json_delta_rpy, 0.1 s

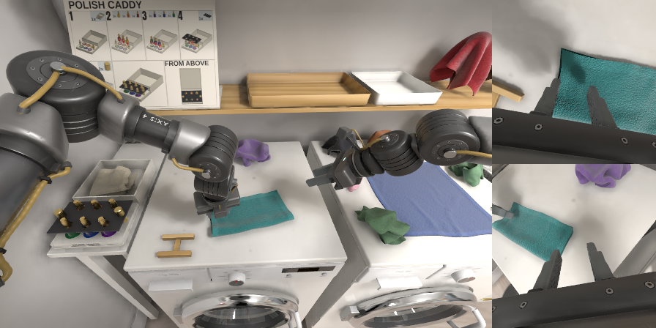R 543 -224 138, 42 53 -73, 78 -62 0, 40. L 505 58 45, 28 7 -96, 23 -97 0, 42. Base. Head -3 41. Camera 134 -5 557, 75 -4 -66, -5 -100 0

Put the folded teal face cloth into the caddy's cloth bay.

{"left": {"position": {"x": -0.2, "y": -0.8, "z": -6.7}}}
